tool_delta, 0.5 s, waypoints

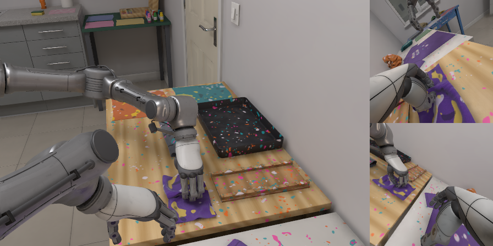R -107 494 446, -3 99 14, 97 0 22, 77, tips 11 4 134, 25 98 136, 6 98 135, -11 98 132. L -21 613 689, -1 100 -1, -22 1 98, 3, tips 19 -48 128, 24 -65 133, 7 -70 133, -11 -72 132. Base. Camera 1427, -2 49 87, 100 4 0

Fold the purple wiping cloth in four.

R500500500500500500501t500500500i500499500m500500500r500500500 L500506503500500500497t500491497i499510498m500506499r500507500 B500500500
